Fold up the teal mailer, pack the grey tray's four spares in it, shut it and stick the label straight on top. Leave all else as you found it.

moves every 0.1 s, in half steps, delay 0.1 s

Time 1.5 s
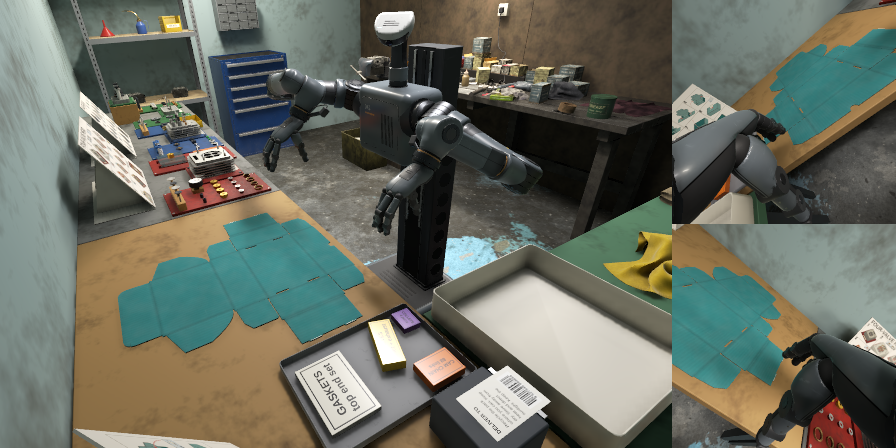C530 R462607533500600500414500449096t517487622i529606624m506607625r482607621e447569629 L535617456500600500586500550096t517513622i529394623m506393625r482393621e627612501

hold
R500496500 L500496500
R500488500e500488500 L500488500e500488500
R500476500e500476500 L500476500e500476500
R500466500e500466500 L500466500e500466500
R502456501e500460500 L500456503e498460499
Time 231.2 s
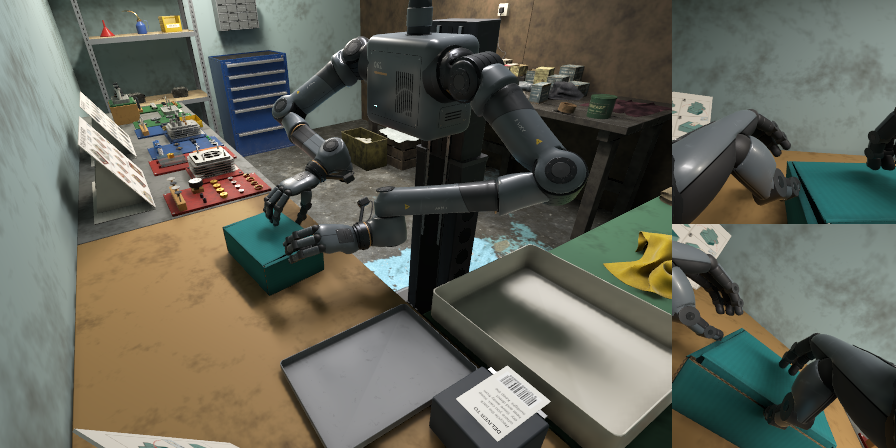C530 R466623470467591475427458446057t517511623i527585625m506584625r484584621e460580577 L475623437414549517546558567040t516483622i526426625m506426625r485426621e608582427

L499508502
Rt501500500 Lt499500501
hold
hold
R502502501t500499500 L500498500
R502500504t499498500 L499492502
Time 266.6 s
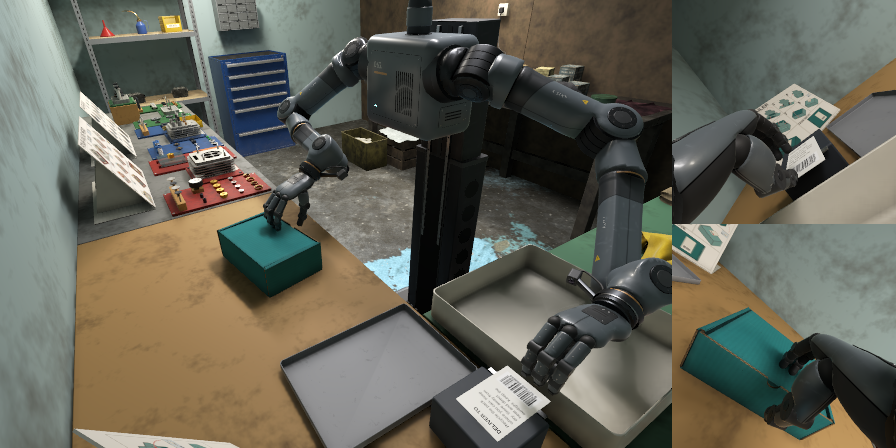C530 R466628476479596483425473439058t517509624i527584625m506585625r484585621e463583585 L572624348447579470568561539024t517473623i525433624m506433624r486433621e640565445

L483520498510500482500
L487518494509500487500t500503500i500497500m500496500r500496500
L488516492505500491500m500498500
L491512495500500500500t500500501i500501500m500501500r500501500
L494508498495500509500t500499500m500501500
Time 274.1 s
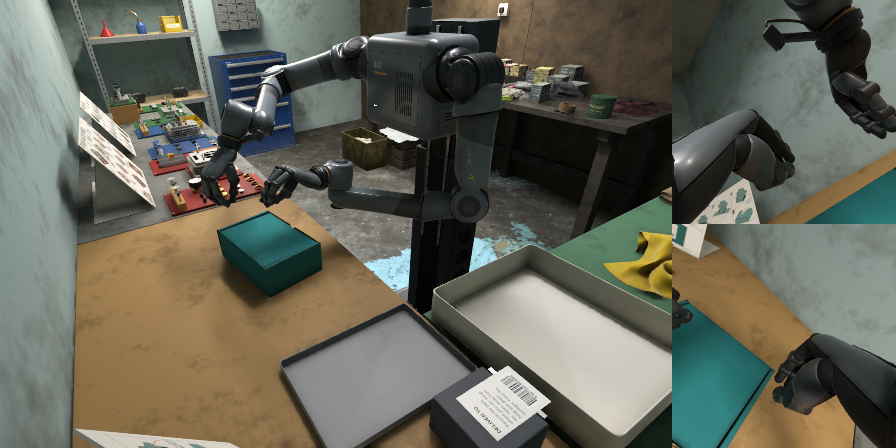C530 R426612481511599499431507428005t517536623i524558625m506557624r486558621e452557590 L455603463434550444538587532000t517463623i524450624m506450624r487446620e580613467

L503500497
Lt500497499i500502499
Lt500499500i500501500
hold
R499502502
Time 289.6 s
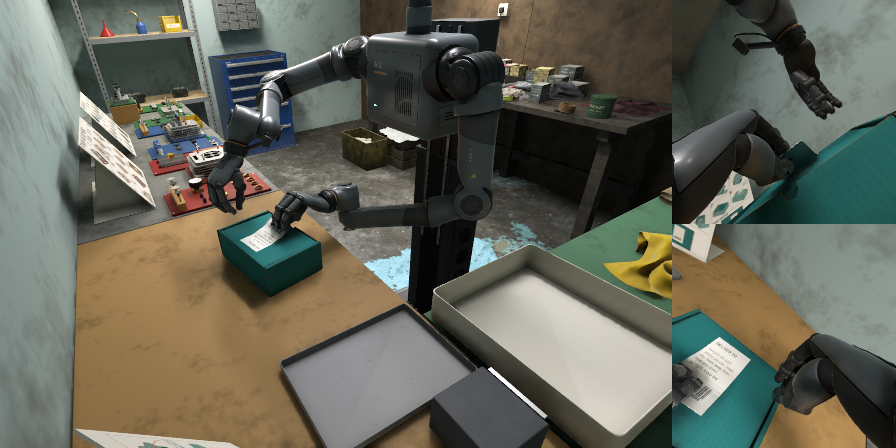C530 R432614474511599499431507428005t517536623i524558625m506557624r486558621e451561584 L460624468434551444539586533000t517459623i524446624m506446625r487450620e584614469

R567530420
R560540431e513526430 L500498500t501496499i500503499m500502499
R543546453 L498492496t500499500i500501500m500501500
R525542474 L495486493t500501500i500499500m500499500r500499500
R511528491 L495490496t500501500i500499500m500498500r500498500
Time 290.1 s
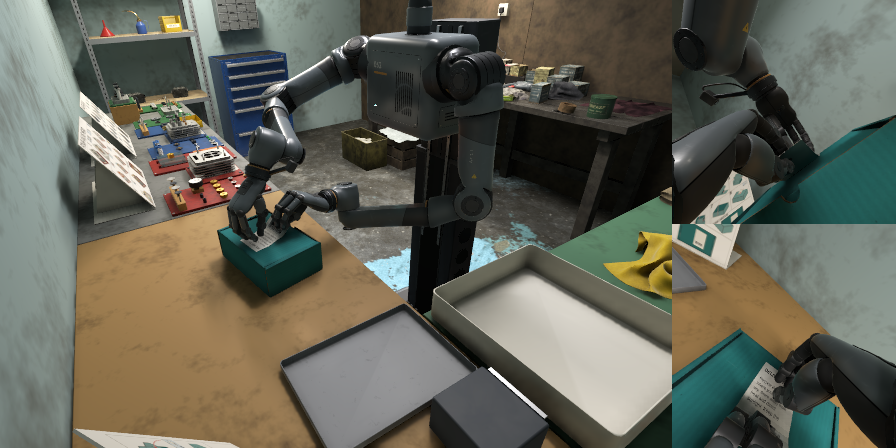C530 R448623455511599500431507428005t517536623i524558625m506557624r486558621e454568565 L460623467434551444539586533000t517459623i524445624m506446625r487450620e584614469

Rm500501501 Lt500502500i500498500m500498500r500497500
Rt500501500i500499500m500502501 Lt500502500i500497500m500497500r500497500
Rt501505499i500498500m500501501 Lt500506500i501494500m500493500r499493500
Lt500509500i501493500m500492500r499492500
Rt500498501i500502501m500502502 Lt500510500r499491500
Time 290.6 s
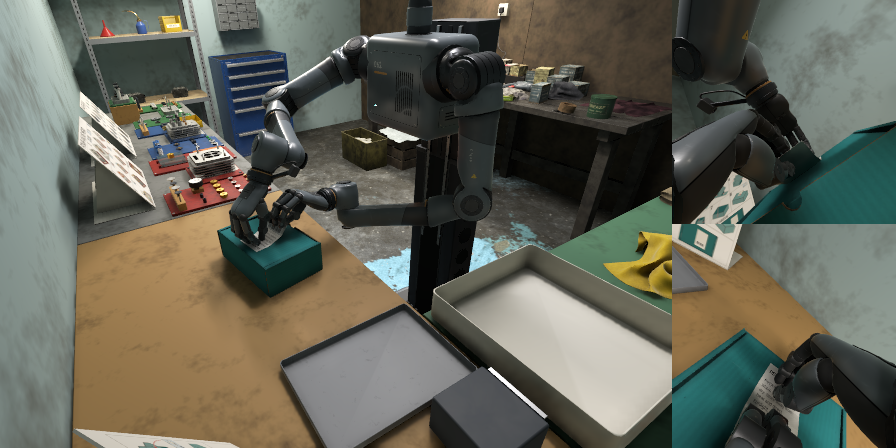C530 R449625453510599499431506428000t517539623i524555624m506556623r486558621e455570563 L460622467434550444539586533007t517465623i525441624m506441625r487444620e584614469

R502512504i500504501m500503502 Lt500509500m500497500
R502518504 Lr500496501
R502522504i500505501m500504502
R502524504
Ri500506501m500505503 Lt500499499
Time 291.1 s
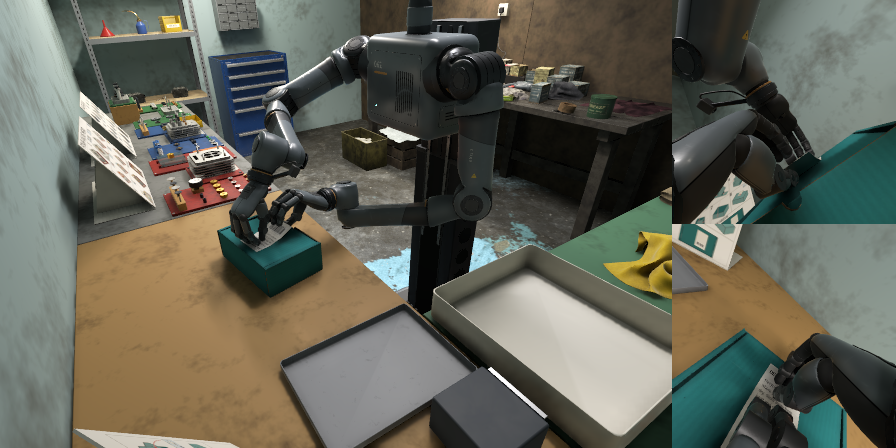C530 R449625453510600498431505427002t517537623i524555624m506555623r486558621e455570563 L460622467434550444538586533022t517475624i525437624m506436625r486436621e584614469

R502526504i501506502 Lt500498499
Rt500498500i501506502m500506503 Lt500497499
Rm500507504 Lt500496500
Ri501507502
Lt501496500
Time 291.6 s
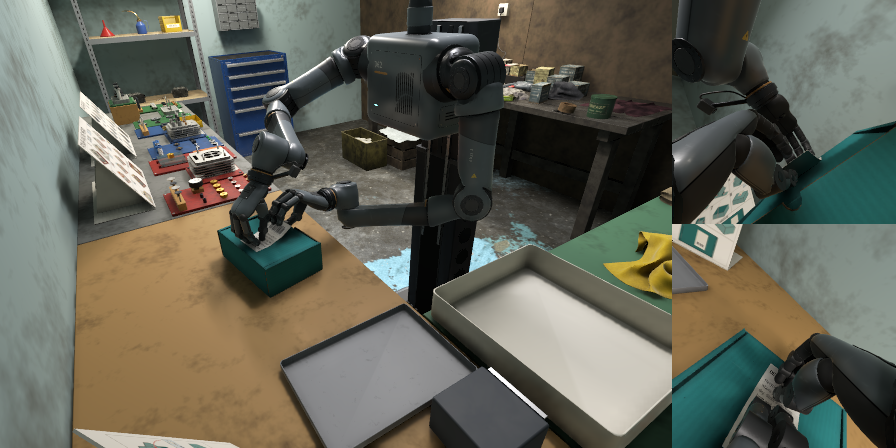C530 R449625453510600498431505427002t517537623i524556624m506555623r486558621e455570563 L460622467434550444538586532020t517473623i525437624m506436625r486436621e584614469

R502528504t499498501m500508505
Ri501508503m500509505
Rt499497501
Ri501508503m500510505 Lt500498500
Ri501509503
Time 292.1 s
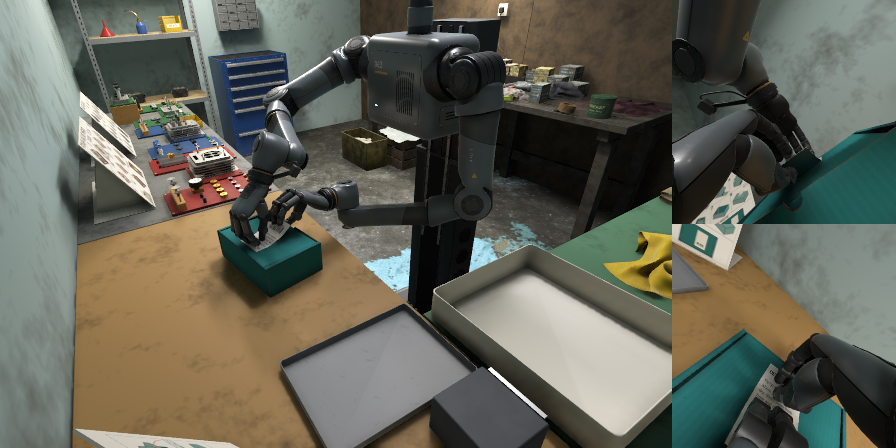C530 R450625453509600498431505427002t517537623i524556624m506555623r486558621e455570563 L460621467434550444538586532018t517470623i525437624m506436625r486436621e584614469

Rm500511505 Lt500499500
Ri501510502 Lt500501500
Ri501510502m500511505 L501502498
Rm500512505 L512502508500498500500
L521500518t500502500i500498500m500498499r500498500
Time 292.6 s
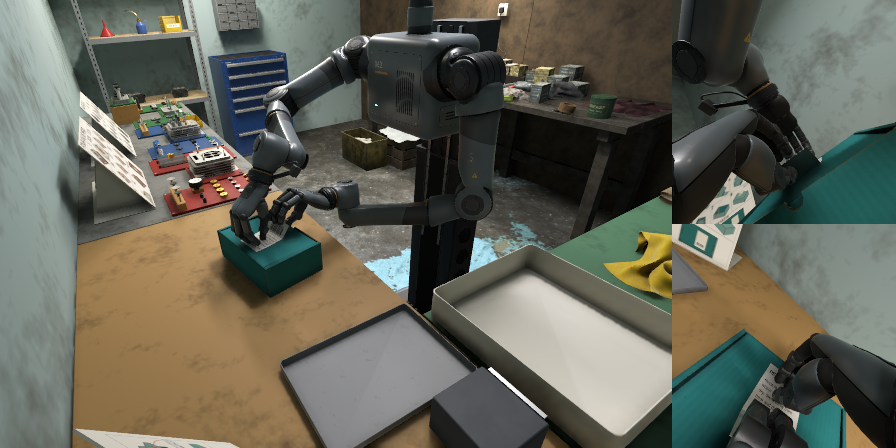C530 R450625453509600498431505427005t516534624i524556624m506556623r486558621e455570563 L461621468434550444538586532017t517470623i525437624m506436625r486436621e584614469

Rt501501500i501510503m500513506 L526496522
Ri501510503 L531492511t500504500i500496500m500496500r500497500
Rm500513506 L543486481
R500530503t500501500 L546484450501500498500t500503500i500497500m500497500r500497500
Ri501510502 L533486423503502497500
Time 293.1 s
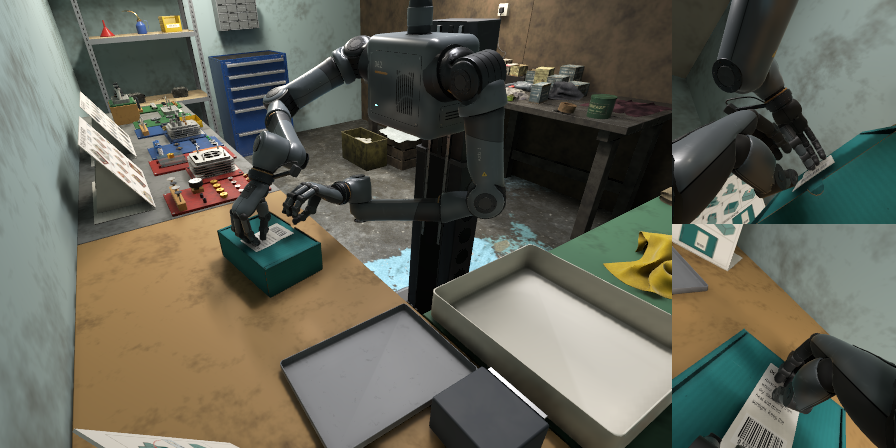C530 R450625453509600498431505427006t517535624i524557625m506557624r486558621e455570563 L471618469435550444538586533025t517474623i525433624m506432625r486433621e592613469

R500528503m500513506 L509492410505502494500t500502500i500498500m500498500r500498500
L481500406508504491500
L461506408509504489500t500502500i500498500m500498500r500498500
L458514414509504489500
L467522431508504491500
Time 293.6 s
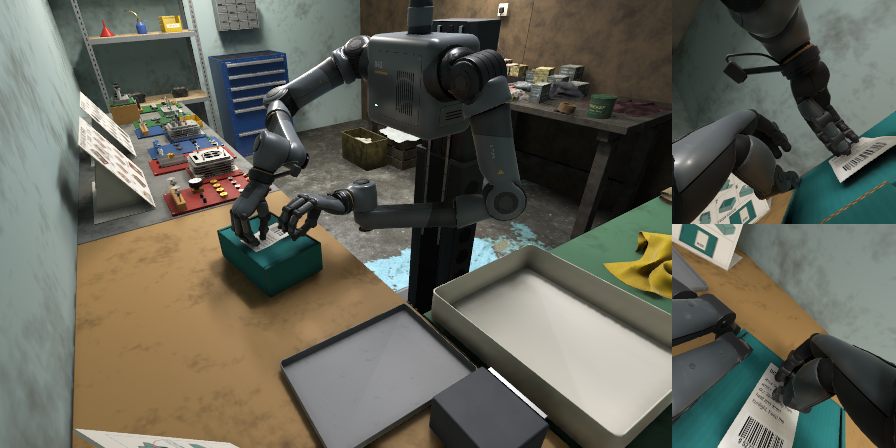C530 R450625453509600498431505427006t517536624i525559625m506557624r486558621e455570563 L470617448436557448544582536029t517476623i526430624m506430624r485430621e598609459

Ri501507502 L480534462
Rm500513506 L493534486
Ri501506502 L498522496501500498500
Lt500502501
Rm500513505 Lt500504501
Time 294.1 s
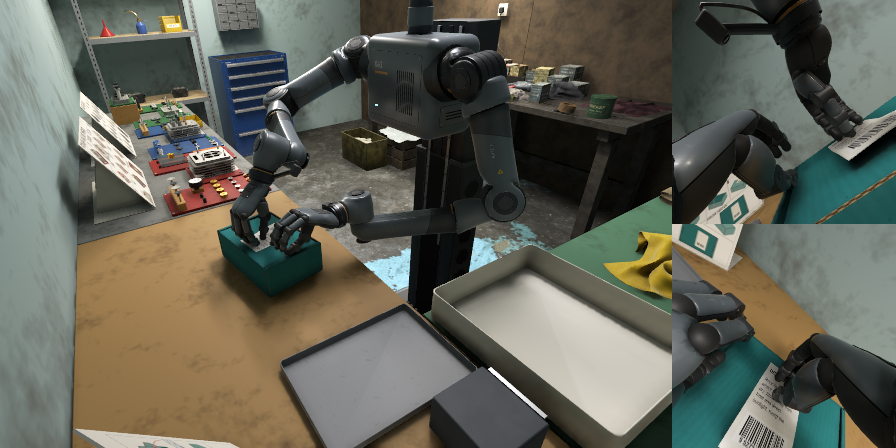C530 R450625453509600498431505427007t517536624i525560626m506558625r486558621e455570563 L467623440437561452548579538028t517473623i526429624m506429624r485429621e596608455

Ri500505501 Lt500505501
L495510496t500506501
Ri500504500 L495514496t500507501
L495518496t500508501
Ri500503501 L495520496t499509501
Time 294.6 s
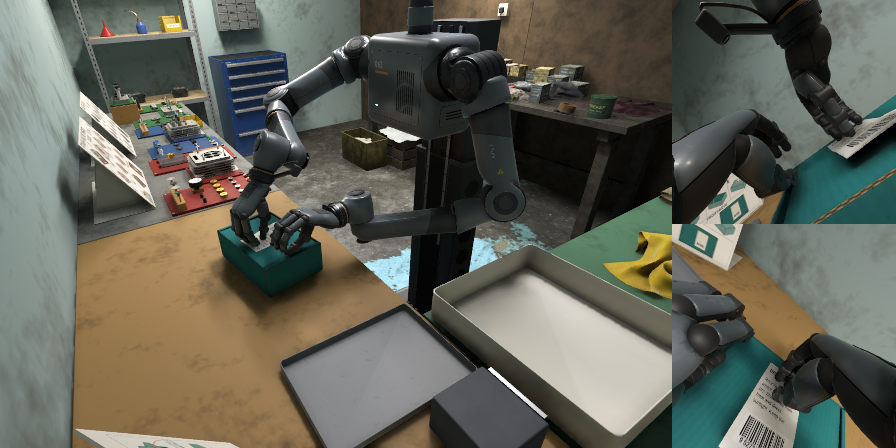C530 R450625453509600498431505427007t517536624i525560625m506558624r486558621e455570563 L467623440437561452548579538027t517472623i526429624m506429624r485429621e596608455

Ri500502501 Lt499511502
L494518495t499513502
Ri500501501 Lt500514502
Ri500501500 Lt500516502
Ri500500501 Lt500517502
R497526497505498494500i500499500 Lt500518502
R496518486511498491500 L494520495t500519502
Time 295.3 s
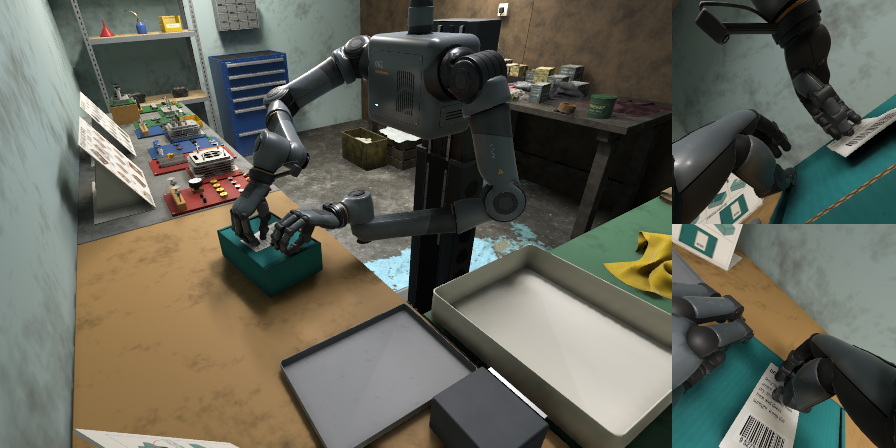C530 R450625453509600498431504428007t517536624i525560625m506558625r486558621e455570563 L467623440437561452548579538025t517471622i526429624m506429624r485429621e596608455

R500512482513498488500 L494522495t500520502
R509510487512498486500i500501500 Lt500521502
R520510501509498489500i500500499 Lt500523502
R531512519i500499499m500510504 Lt500524502
R539514531m500506503 Lt500525502
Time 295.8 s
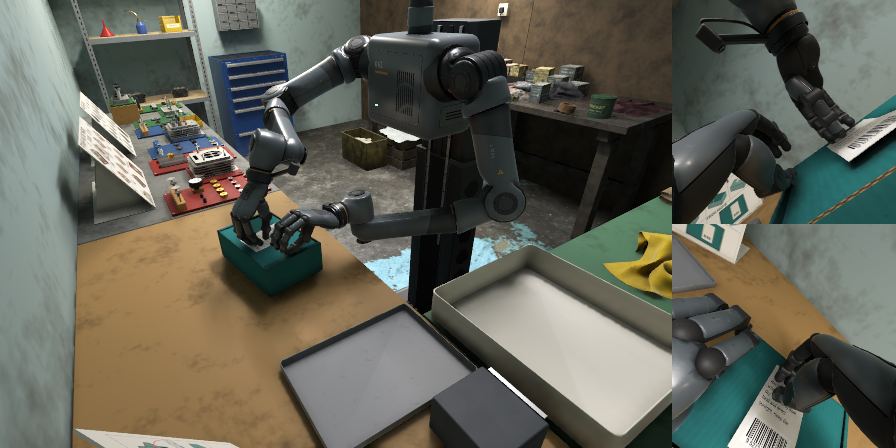C530 R453624452515599507433515427009t517536624i525558625m506564627r486558621e455568558 L467623440437561452548579538026t517472623i526429624m506429624r485429621e596608455

R539514537m500504502 Lt500525502
R539512537502500494500 L497522495t500526502
R541514538m500498501 Lt500526501
R538514538m500495500 L494522495t500527501
R531510540m500494500 Lt499528500
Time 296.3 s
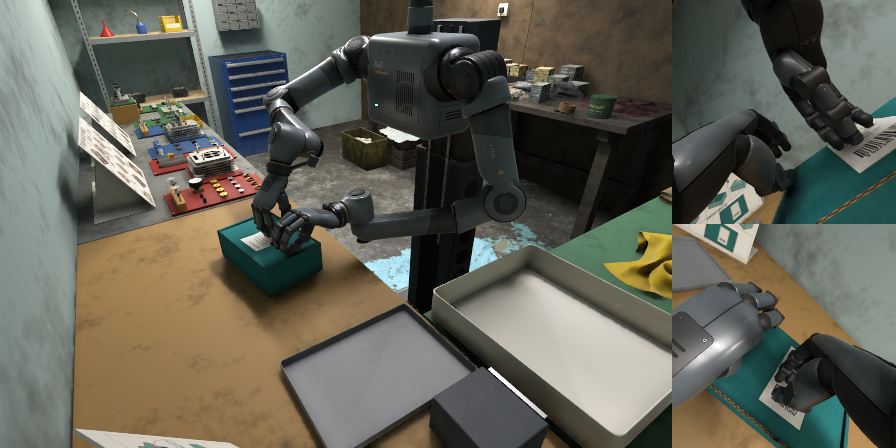C530 R464624461516599506433515427011t517536624i524558624m506568629r486558621e455571566 L467623440437561452548579538028t518473623i526429624m506429624r485429621e596608455

R517506541m500496500 L495522496
R491504540m500496499 Lt499529500
R468506533m500496499 L497522497
R459508520m500495497 L497522497t499529500
R458510503m500496497
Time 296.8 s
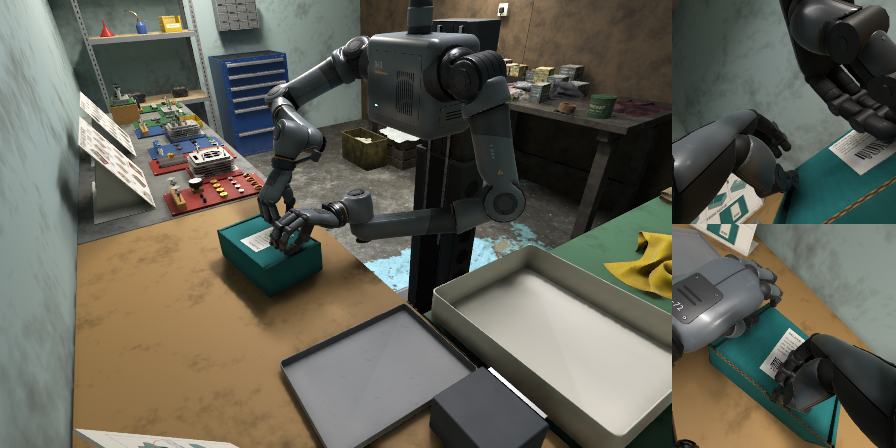C530 R465624471517598507433517427007t517535624i524558624m506561628r486558621e455571576 L466622439437561452548579538029t517475623i526429624m506429624r485429621e596608455

R458514482m500498497 L497522497t499529500
R458514469 Lt499530499
R456514465 L497522497
R456514465m500503502
R456516465i500505502m500505502
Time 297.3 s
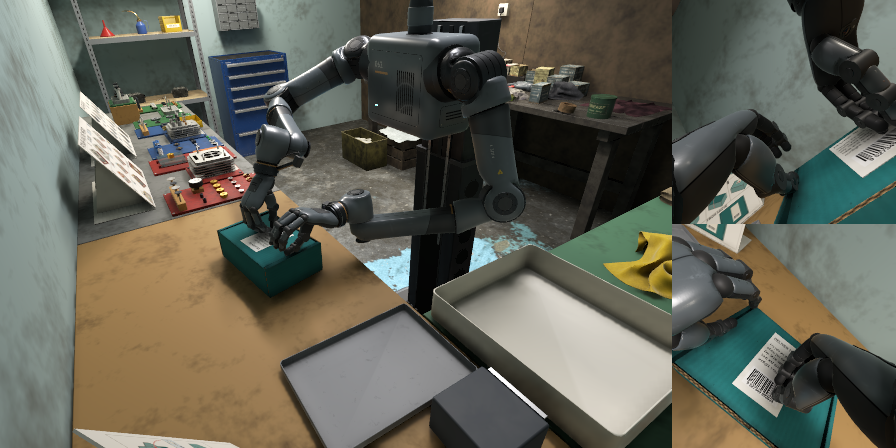C530 R454626467517598507434517427002t517535624i524553623m506554622r487557620e454570573 L466622439437561452548579538031t517477623i526429624m506429624r485429621e596608455

R455516463m500506503 L498522499t499526499
R454518465i501508503m500508503r500503502
R460518470i501510504m500508504r500504502 Lt499524500
R478518483i501511504m500509504r500506502 Lt499523500
Ri501513505m500510505r499506503 Lt499522500
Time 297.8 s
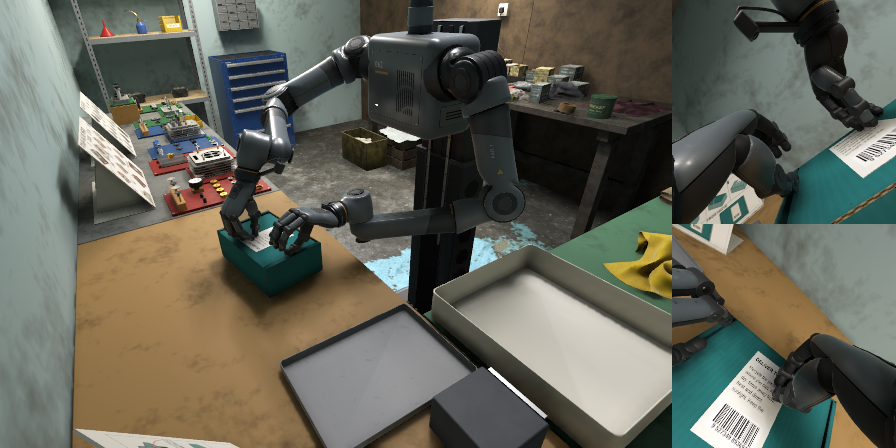C530 R443626458517598507433517427000t517536624i524551622m506553621r487555620e455569564 L466622439437561452548579538031t517477623i526429624m506429624r485429621e595608455

Ri501515505r499507503
Ri501516505m500511505 Lt499522500
R493518499t500499500i502518505m500513506r499508502 Lt499521500
R490490505i502519504 L497504497
R485458514i502520504m500513506r499507502 L497486497t499520500
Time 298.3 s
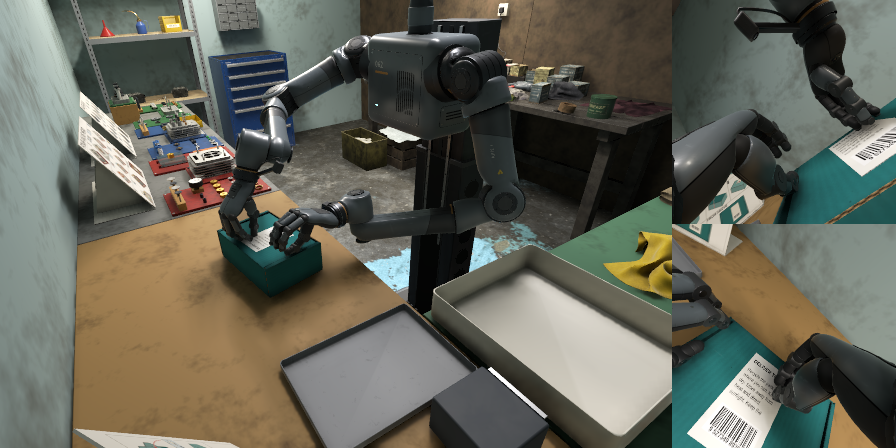C530 R443625458517598507433517427005t517535624i524556625m506557624r486560622e455569564 L466622439437561452548579538031t518477622i526429624m506429624r485429621e595608455

R479452524t500497500i501512501m500511502r500502500 L502472494t499516500
R477460536t500499500i499494499m500496498r500497499 L509464492t499514500i500498500m500499500r500499500
R477472541t500495499i499493497m500497496r500501498e490478539 L517464486t499494501
R476478543t500499500i499491498m500493497r500499499 L520468480t500488501i500498500m500498500r500498500
R473482540t500493500i500501499m500502499r500505500 L519474475m500498500
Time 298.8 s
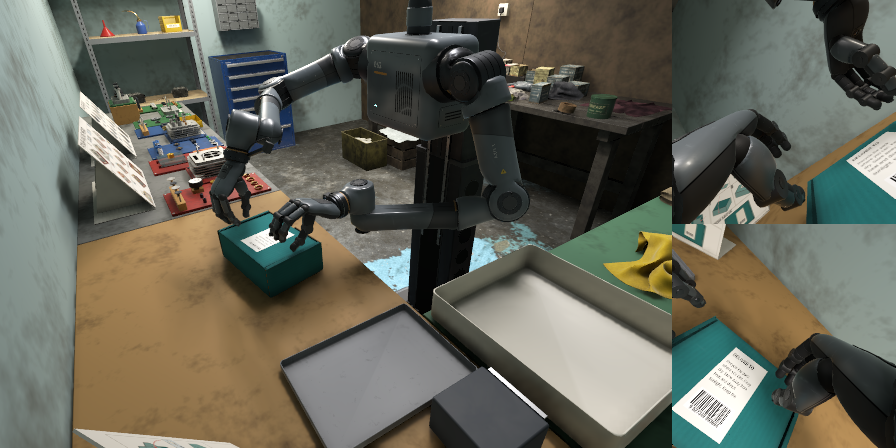C530 R437615466517598507433517427016t517532624i525565625m506564625r486563621e452564571 L468614436438562452549579538047t517492623i526428624m506428624r485428621e598608455

R472482539t500497500i500501499m500501499r500502500 L521478473t500499500i500499500m500498500r500497500
R473480540t500493500i501506500m500506500r499506500 L524476473t500496500i500502500m500500499
R473480543t500499500i500501500m500501500r500501500 L525476474t500498500i500497500m500497500r500497500
R473480543t500494500i501506500m500506500r499506500 L524476473e524482481
R472480542t500499500i500501500m500501500r500501500 L524478473t500501500i500495500m500496501r500498499
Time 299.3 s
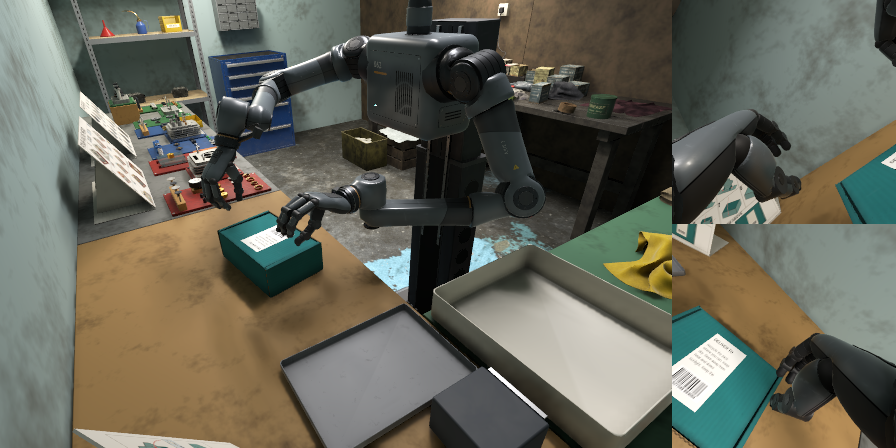C530 R429610477517598507433517427025t517526624i525568625m506568625r486568621e451560582 L474607429438562452549578538040t517483624i526427625m506426624r485425621e604604452

R473480540t500493500i501506500m500507500r499507500 L523478470
R475482541t500499500i500501500m500501500r500501500 L524478473t500502500i500498500m500498500r500498500
R475480541t500494500i501506500m500506500r499506500 L524476473t500502500i500498500r500498500
R476482540t500493500i501506500m500506500r499506500 L522476474m500499500
R483488525 L514484483
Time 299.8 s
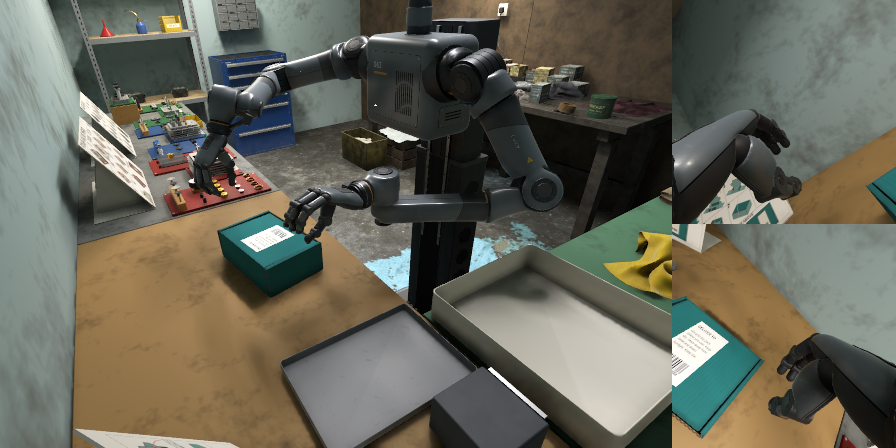C530 R423605488518598507433517427034t517522624i526572625m506573625r485573621e452556592 L480602422438562452549578538045t517484624i526422625m506422624r485422621e611599448

hold
hold
hold
hold
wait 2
R501498498
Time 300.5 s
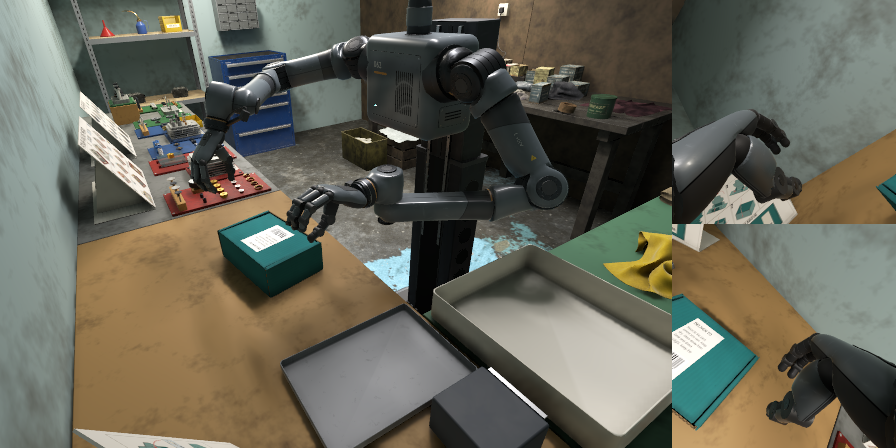C530 R421603491518598507433517427047t516515624i526578625m506578625r485578621e452554594 L482600420438562452549579538047t517485624i526422625m506422625r485421621e613598447

hold
hold
hold
hold
hold
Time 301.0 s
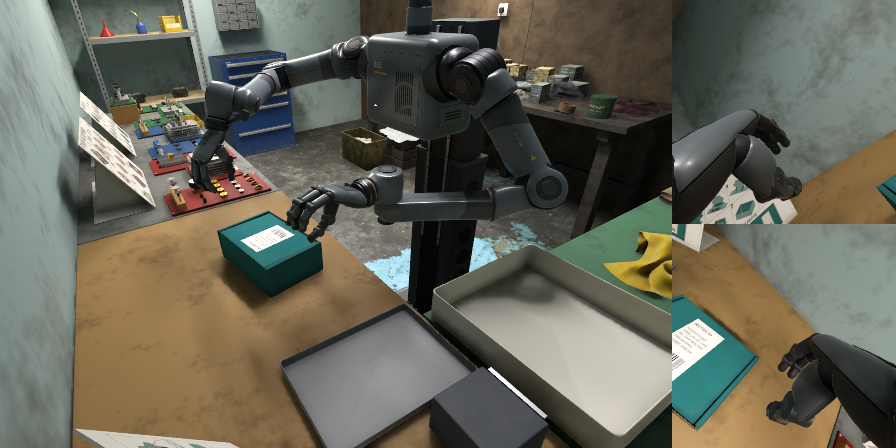C530 R421603491518598507433517427047t516515624i526578625m506578625r485578621e452554594 L482600420438562452549579538047t517485624i526422625m506422625r485421621e613598447

hold
hold
hold
hold
hold
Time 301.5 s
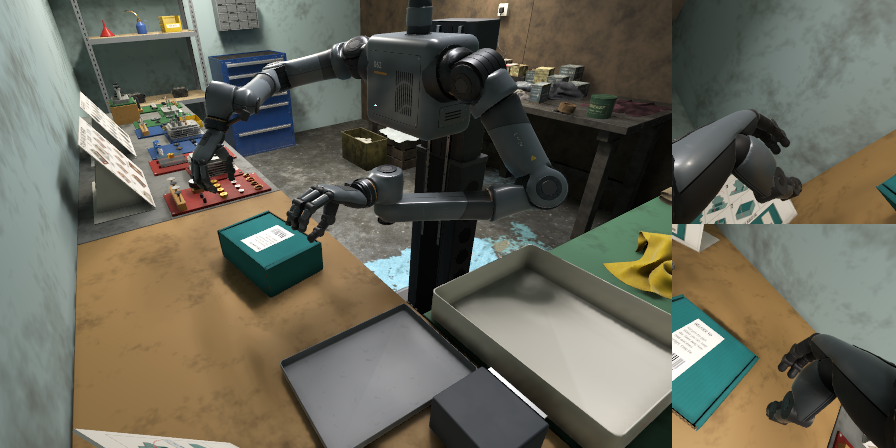C530 R421603491518598507433517427047t516515624i526578625m506578625r485578621e452554594 L482600420438562452549579538047t517485624i526422625m506422625r485421621e613598447

done
